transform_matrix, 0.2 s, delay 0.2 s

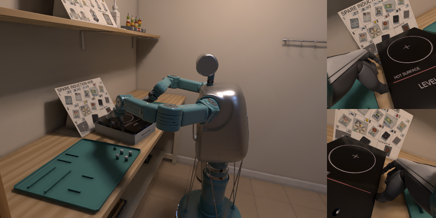R 526 83 82, 7 32 -95, 94 -33 -4, 35, tips 2 12 123, 18 90 125, 5 34 76. L 565 302 81, -4 -34 -94, -100 5 3, 40, tips 5 -8 124, 18 -90 124, 6 -35 76. Base. Camera 57 1163 529, 26 -91 -32, -95 -30 6
right matrix: 0.327 0.943 0.066 0.526 0.889 -0.331 0.316 0.083 0.320 -0.045 -0.946 0.082; gripper: 0.035; thumb: 0.002 0.012 0.123; index: 0.018 0.090 0.125; middle: 0.005 0.034 0.076
left matrix: -0.040 -0.998 -0.042 0.565 -0.940 0.052 -0.337 0.302 0.339 0.026 -0.941 0.081; gripper: 0.040; thumb: 0.005 -0.008 0.124; index: 0.018 -0.090 0.124; middle: 0.006 -0.035 0.076
base: 0.000 0.000 0.000

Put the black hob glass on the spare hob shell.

right matrix: 0.316 0.946 0.070 0.526 0.889 -0.322 0.325 0.088 0.330 -0.040 -0.943 0.074; gripper: 0.033; thumb: 0.009 0.013 0.123; index: 0.023 0.087 0.125
left matrix: -0.058 -0.997 -0.049 0.564 -0.936 0.071 -0.344 0.296 0.347 0.026 -0.938 0.073; gripper: 0.042; thumb: 0.007 -0.004 0.124; index: 0.023 -0.089 0.124; middle: 0.005 -0.034 0.077
